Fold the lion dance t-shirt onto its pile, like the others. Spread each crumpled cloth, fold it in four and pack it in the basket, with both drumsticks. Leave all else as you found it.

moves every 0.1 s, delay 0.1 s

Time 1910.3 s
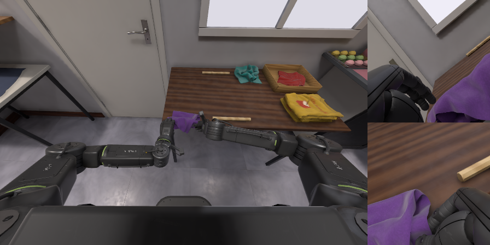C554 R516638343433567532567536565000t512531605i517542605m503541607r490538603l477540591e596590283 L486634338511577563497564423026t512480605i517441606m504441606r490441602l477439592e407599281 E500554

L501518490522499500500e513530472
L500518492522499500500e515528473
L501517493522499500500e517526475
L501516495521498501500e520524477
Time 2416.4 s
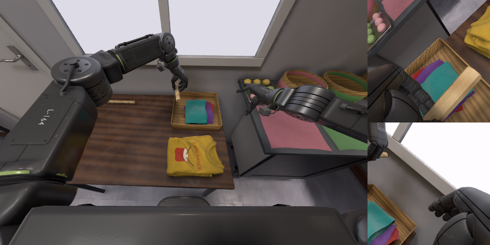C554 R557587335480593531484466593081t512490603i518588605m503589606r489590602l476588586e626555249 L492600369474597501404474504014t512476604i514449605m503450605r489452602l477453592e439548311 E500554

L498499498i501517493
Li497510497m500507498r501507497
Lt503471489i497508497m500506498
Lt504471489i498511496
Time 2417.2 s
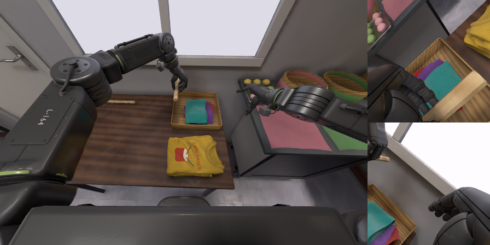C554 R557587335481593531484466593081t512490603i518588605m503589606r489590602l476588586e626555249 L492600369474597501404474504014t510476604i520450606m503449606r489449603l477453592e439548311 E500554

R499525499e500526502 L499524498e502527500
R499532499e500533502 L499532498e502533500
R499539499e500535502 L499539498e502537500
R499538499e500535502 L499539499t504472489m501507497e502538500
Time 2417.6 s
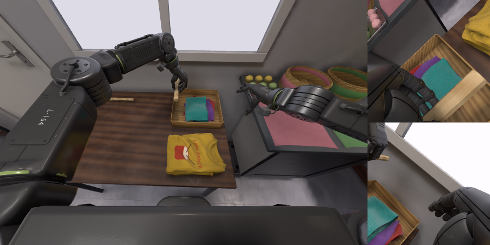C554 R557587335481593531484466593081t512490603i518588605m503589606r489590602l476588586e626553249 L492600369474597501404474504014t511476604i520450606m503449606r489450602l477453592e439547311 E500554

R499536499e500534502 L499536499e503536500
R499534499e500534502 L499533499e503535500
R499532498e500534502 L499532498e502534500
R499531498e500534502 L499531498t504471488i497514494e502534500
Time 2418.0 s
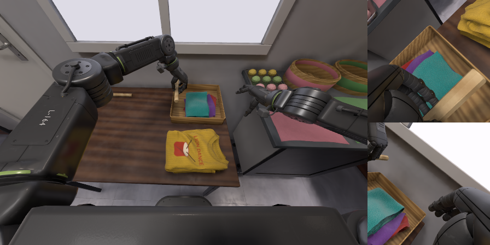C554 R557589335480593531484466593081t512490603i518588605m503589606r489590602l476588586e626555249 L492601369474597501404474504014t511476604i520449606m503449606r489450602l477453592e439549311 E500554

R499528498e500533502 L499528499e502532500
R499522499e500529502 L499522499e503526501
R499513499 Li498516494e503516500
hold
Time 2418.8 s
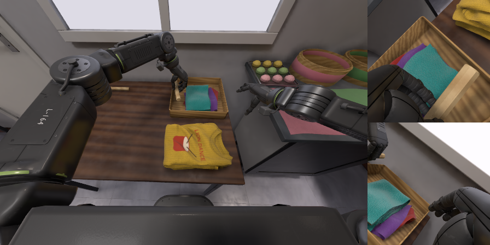C554 R557587335480593531484466593081t512490603i518588605m503589606r489590602l476588586e626555249 L492599369474597501404474504014t513475604i518448606m503449606r490453601l477453592e439548311 E500554

hold
hold
Li499518492m500508496r500502499
hold
hold
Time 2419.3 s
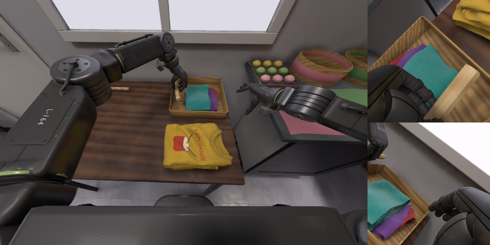C554 R557587335480593531484466593081t512490603i518588605m503589606r489590602l476588586e626555249 L492599369474597501404474504014t513476604i519448606m503449605r490453601l477453592e439548311 E500554

hold
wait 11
Lt503472488r500501500
hold
hold
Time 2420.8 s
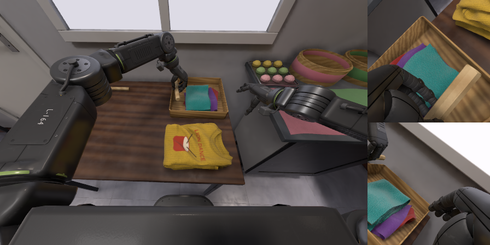C554 R557587335480593531484466593081t512490603i518588605m503589606r489590602l476588586e626555249 L492599369474597501404474504014t513476604i519448605m502450605r489453601l477453592e439548311 E500554

hold
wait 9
L499500499501502500500
L499502499503503500500
L499504499504505500500
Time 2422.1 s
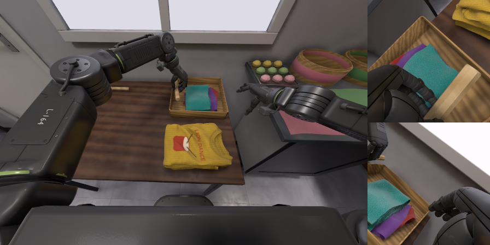C554 R557587335480593531484466593081t512490603i518588605m503589606r489590602l476588586e626555249 L492599369474597502404474505014t513476604i519448605m502450605r489453601l477453592e439548311 E500554

L499506499505506500500
L499507499506506501500
L499507499505505501500t502472488i497519492m502508496
L498507499504505500500
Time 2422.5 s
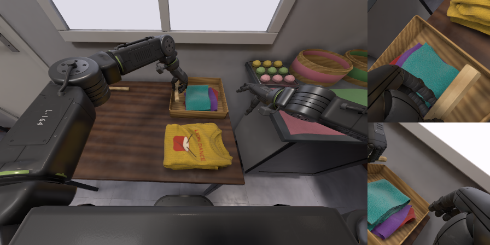C554 R557587335480593531484466593081t512490603i518588605m503589606r489590602l476588586e626555249 L492601369474596508404473509014t513476604i519448605m502450605r489453601l477453592e438548311 E500554

L499507499504504500500
L498507499503503500500i503518493
L499507499
L499507499502502500500
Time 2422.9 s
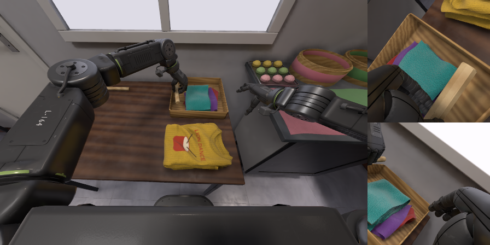C554 R557587335480593531484466593081t512490603i518588605m503589606r489590602l476588586e626555249 L492604370474596513405472512014t514475604i513448605m504450605r489453601l477453592e437549311 E500554

L499507500
L499508500
L499508499
L499508499
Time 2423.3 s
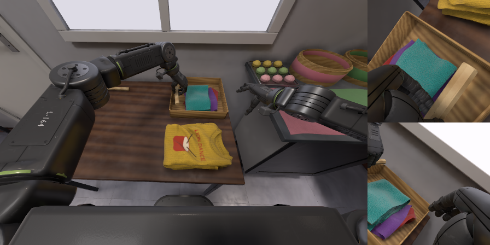C554 R557587335481593531484466593081t512490603i518588605m503589606r489590602l476588586e626555249 L492606370474595514405472513014t514475604i514448605m504449605r489453601l477453592e436551311 E500554

L499507499t500473488
L499507499
L499507499
L499507499
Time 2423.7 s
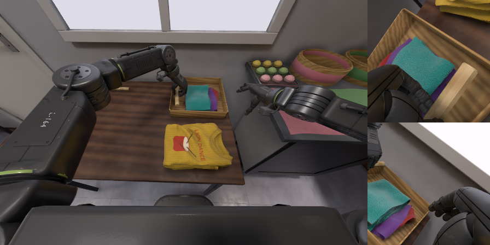C554 R557587335481593531484466593081t512490603i518588605m503589606r489590602l476588586e626555249 L492609370474595515405472513014t513475604i514448605m504449605r489453601l477453592e437552311 E500554

L499507499
L499507499
L499507499
L499507499
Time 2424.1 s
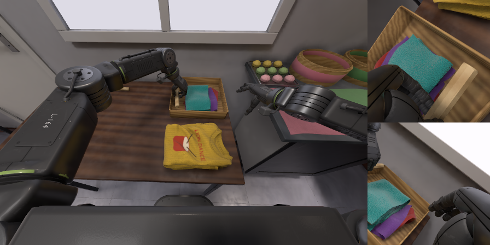C554 R557587335481593531484466593081t512490603i518588605m503589606r489590602l476588586e626555249 L492611370474595514405472513014t513475604i514448605m504449605r489453601l477453592e437553311 E500554

L499507499t500473489i503519492m500509496
L499507499
L498508499
L498507499t500472488i496515494
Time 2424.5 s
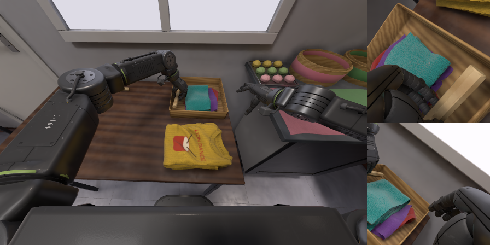C554 R557587335481593531484466593081t512490603i518588605m503589606r489590602l476588586e626555249 L492613370474595514405472513014t513476604i521450605m504449606r489452602l477453592e437555311 E500554

hold
hold
L499501499t503473488i497516493
hold
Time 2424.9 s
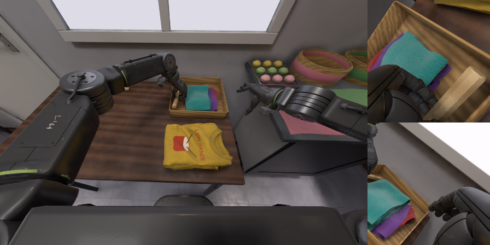C554 R557587335481593531484466593081t512490603i518588605m503589606r489590602l476588586e626555249 L492615370474595515405472513013t511475604i519449605m504449605r489452601l477453592e437556311 E500554

hold
hold
Lt504473489
hold
hold
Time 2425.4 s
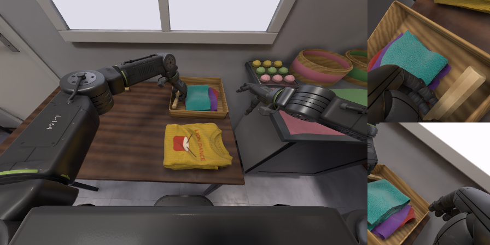C554 R557587335480593531484466593081t512490603i518588605m503589606r489590602l476588586e626555249 L492615370474595515405472513013t511475604i520450605m504449605r489452601l477453592e437556311 E500554

hold
Lt505473489i496517493
hold
hold
hold
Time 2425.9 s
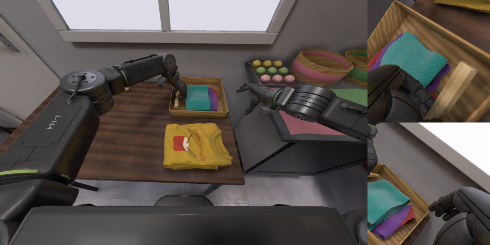C554 R557587335480593531484466593081t512490603i518588605m503589606r489590602l476588586e626555249 L492616370474595515405472513013t513475604i515448606m503450605r489454601l477453592e437556311 E500554

hold
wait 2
L499501499
L498503499t501473489i502519492m500507497r500501500
L498505499
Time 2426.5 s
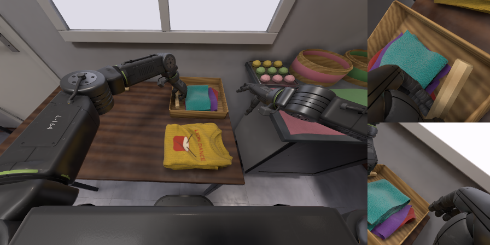C554 R557587335481593531484466593081t512490603i518588605m503589606r489590602l476588586e626555249 L492616370474595515405472513013t514475604i514448606m503450605r489454601l477453592e437556311 E500554

L498505499
L498505499
L498505499
L498505499
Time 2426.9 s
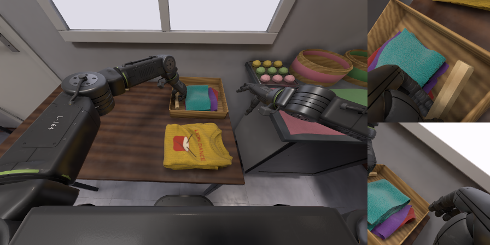C554 R557587335481593531484466593081t512490603i518588605m503589606r489590602l476588586e626555249 L491617370474595515405472513013t513475604i513448605m503451604r489455601l477453592e437557311 E500554

L498505499
L498505499
L498505499t500473489i504520492m501506498r501501500
L498505499
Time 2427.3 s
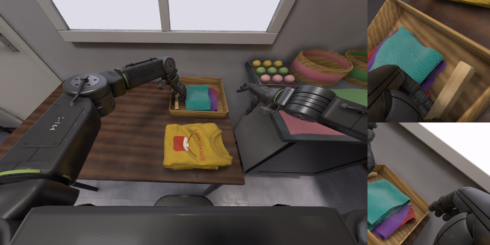C554 R557587335480593531484466593081t512490603i518588605m503589606r489590602l476588586e626555249 L491619370474595515405472513013t513475604i514448605m503451604r489455601l477453592e437558311 E500554

L499505499
L499505499t501471488i492514494r500503499
L499505498
Li492515493m500505498
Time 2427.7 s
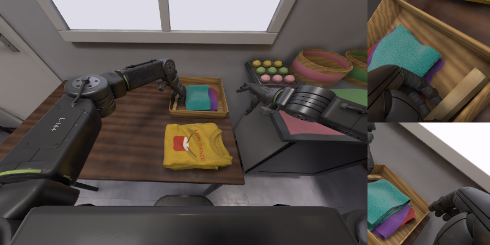C554 R557587335481593531484466593081t512490603i518588605m503589606r489590602l476588586e626555249 L491621371474595515405472513013t512476605i523450606m503451605r490453602l477453592e437559311 E500554

hold
L499500499t504480491i498512495m501507497l500503500
Lt504487495i499510497m501505499r500499500
Lt504492498i499507498m500502500r500499501
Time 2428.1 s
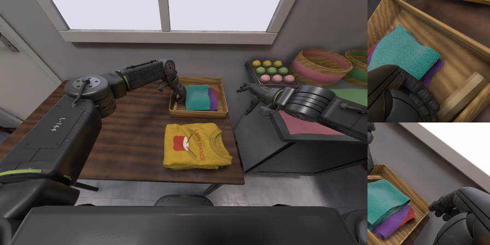C554 R557587335481593531484466593081t512490603i518588605m503589606r489590602l476588586e626555250 L491621371474595515405472513000t511466602i519453605m504454603r490457601l477455592e437559311 E500554

Lt502498500i499504499m500500501r500498501
L498501499t502500500i499502499
Lt502500500i499503499
Lt502500500i499502499m500499500
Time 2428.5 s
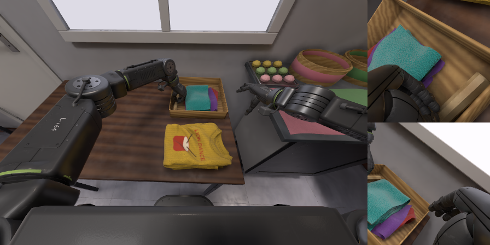C554 R557587335480593531484466593081t512490603i518588605m503589606r489590602l476588586e626555250 L491621371474595515405472513000t511466602i518455604m504455604r490455602l477456592e438559311 E500554

hold
hold
hold
hold
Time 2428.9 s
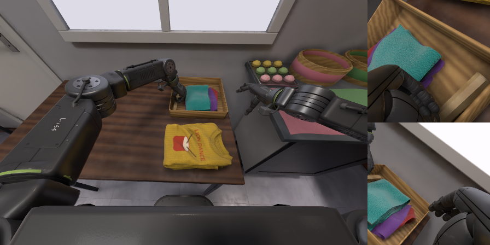C554 R557587335480593531484466593081t512490603i518588605m503589606r489590602l476588586e626555250 L491621371474595515405472513000t512467602i517455604m504454604r490455602l477456592e438559311 E500554

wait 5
L498499499
L498496499
L498491499
L499486499
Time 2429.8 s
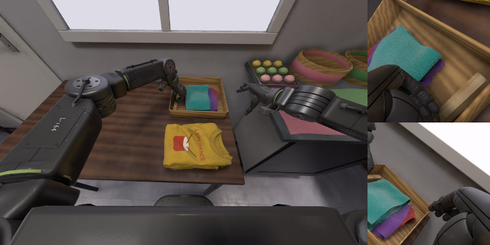C554 R557587335480593531484466593081t512490603i518588605m503589606r489590602l476588586e626555250 L491621370474595515405472513000t512467602i517455604m504454604r490455602l477456592e438559311 E500554

L499479498t501498500i500502500m500501500
L499475498t500505502i501496501m500498501r499499501
L499480499t500501502i501501501m500503501r499503501
L499487499t500499501i501502501
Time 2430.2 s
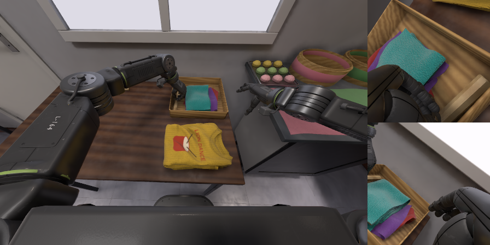C554 R557587335480593531484466593081t512490603i518588605m503589606r489590602l476588586e626555249 L491615370474595515405472513000t513467603i517456604m504454604r490454602l477456592e436557311 E500554

Lt500496500m500504500
Lt500495500i500503500
Lt500495499i499503499
Lt502484494i498510496m500504498
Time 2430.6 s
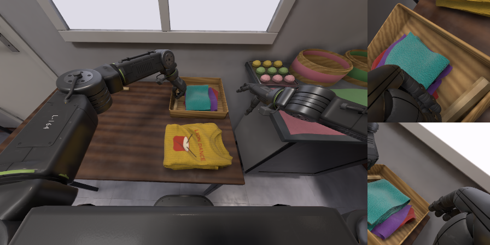C554 R557587335480593531484466593081t512490603i518588605m503589606r489590602l476588586e626555249 L491612370474595515405472513000t513466604i518456606m504457605r489457603l477456592e436555311 E500554

L498497499t502481491i498512495m500505497l500499500
L495489500498498498500t501494496i500501499m500496500r500492501l498492502
L491479501496495497500t501515501i501485501m500482502r500483501l498483502
L487470502494493495500t501527502i502474501m500471502r500474500l500477500
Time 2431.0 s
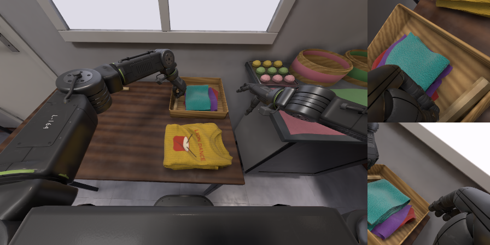C554 R557587335480593531484466593081t512490603i518588605m503589606r489590602l476588586e626555249 L490612370474596514405472513000t512463603i515456606m503458604r489456603l477454592e436555311 E500554

L484465503493491495500t501527502i501480500m500479500r501481499l501483499
Re500500501 L481464504493490494500t500517500i501486499m500488499r501490499e495484499
L479468504493490494500r500496499l501494499e493484498
L475477504495489493500i500497499e485487496
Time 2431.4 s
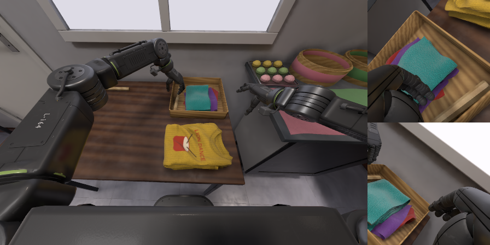C554 R557587335480593531484466593081t512490603i518588605m503589606r489590602l476588586e626555249 L487604371478597507403477508041t513487605i517434606m503433606r489433603l476433593e434552310 E500554

L473486505497488493500
L469494505499486493500
L467497506500484493500
L464499506501483493500
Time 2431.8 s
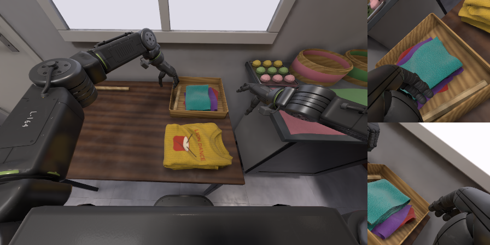C554 R557586335480593531484466593081t512490603i518588605m503589606r489590602l476588586e626554249 L479597373485599499401485495048t513491604i518431605m503430606r489430602l477428592e428548309 E500554

L461500507501482493500
L459500508502480493500
L457501509502479494500
L455501509502478494500
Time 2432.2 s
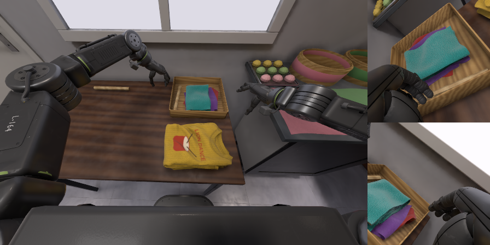C554 R557586335480593531484466593081t512490603i518588605m503589606r489590602l476588586e626554249 L470597375491600498402491480048t513491604i518431605m503430606r489430602l477428592e418549306 E500554

L453501510502477494500
L452501510503476494500
L451501511504475494500
L451501511504475495500
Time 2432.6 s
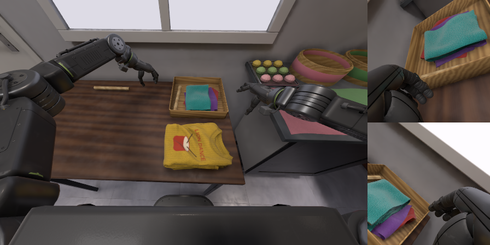C554 R557586335480593531484466593081t512490603i518588605m503589606r489590602l476588586e627554249 L455597379499600499411499455048t513491604i518431605m503430606r489430602l477428592e408551301 E500554

L450501511504475495500e476502483
L451501511505476495500e478501484
L451502511505476495500e480501485
L451503512506476496500e482501486
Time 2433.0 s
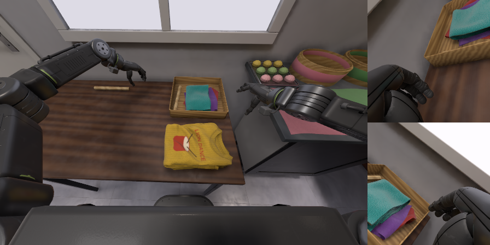C554 R557587335481593531484466593081t512490603i518588605m503589606r489590602l476588586e627554249 L441598383504600504426506433048t513491604i518431605m503430606r489430602l477428592e400552296 E500554

L452503512506476496500
L452504513506476496500
L453504513506476497500
L453506513506476497500
